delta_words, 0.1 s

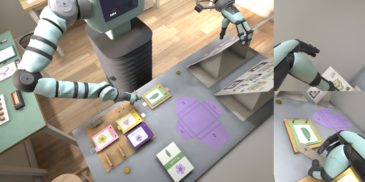R -83 753 388, 11 93 34, 96 0 -29, 9, tips 14 24 91, 16 53 92, 5 37 53. L 314 429 447, 19 90 -39, -40 43 81, 81, tips 13 10 103, 18 -89 104, 3 -89 105. Base. Camera 819, -8 86 50, 100 9 0

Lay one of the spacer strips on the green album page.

R right 26 away 10 ccw 9 close 9t500506497i501492496m500500500 L right 0 tipaway 0 B500500500
